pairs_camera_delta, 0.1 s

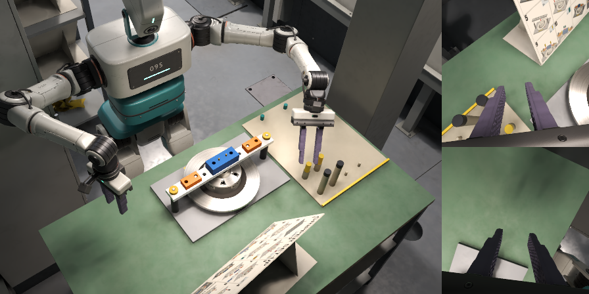R -307 168 1374, -3 61 79, -77 -52 37, 45. L 285 41 1521, -4 96 29, -100 -3 -6, 36. Base. Camera 1414, 3 -61 -79

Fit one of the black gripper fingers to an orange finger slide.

R: position x=+0 y=+0 z=+0 | L: position x=+49 y=+7 z=+2 rotation rx=-3.0 ry=+4.6 rz=+4.6 | base forward=+0 left=+0 turn_left=+0.0
